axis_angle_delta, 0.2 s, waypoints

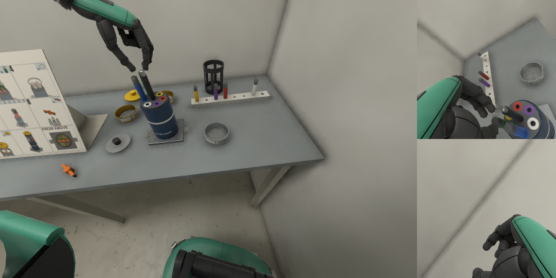R 481 -95 686, 58 0 -82, 82 -1 58, 17, tips 15 24 124, 15 70 126, 6 43 74, -10 40 66, -22 39 60. L 506 282 233, 1 0 -100, -55 83 -1, 16, tips 15 -32 125, 24 -63 126, 6 -63 125, -10 -42 59, -22 -41 53. Base. Head 13 38. Camera 188 20 386, 60 18 -78, 22 -97 -5

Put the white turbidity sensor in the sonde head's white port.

right position: 0.0 0.0 0.0; gripper: 1.8; thumb: 0.0 0.0 0.0; index: 0.0 0.0 0.0; middle: 0.0 0.0 0.0; ring: 0.0 0.0 0.0; little: 0.0 0.0 0.0
left position: 1.9 -2.7 1.6; rotation: 0.01 0.32 0.95 2.4; gripper: 1.7; thumb: 0.0 0.1 0.0; index: 0.0 0.0 0.0; middle: 0.0 -0.1 0.0; ring: 0.0 0.0 0.4; little: 0.1 0.1 0.4
base: 0.0 0.0 0.0
